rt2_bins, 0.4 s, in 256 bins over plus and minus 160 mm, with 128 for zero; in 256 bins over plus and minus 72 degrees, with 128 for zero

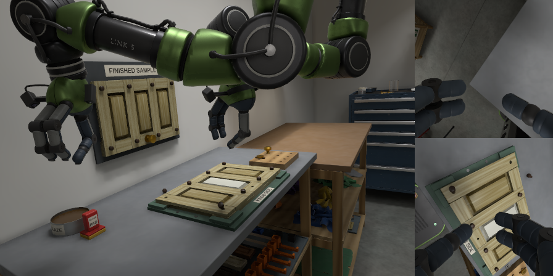R 331 127 192, 41 -14 -90, 85 -29 44, 26, tips 0 -22 145, 12 21 146, -12 21 147. L 452 439 212, -18 33 -93, 44 -81 -38, 36, tips 0 27 129, 12 -26 130, -12 -26 131. Base. Camera 3 678 320, 56 -81 -19, -83 -55 -9

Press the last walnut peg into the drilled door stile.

0 130 133 104 126 122 180 203 128 128 128 128 128 128 128 128 128 128 128 128 128 128 128 182 128 128 128 128 128 128 128 128 128 128 128 128
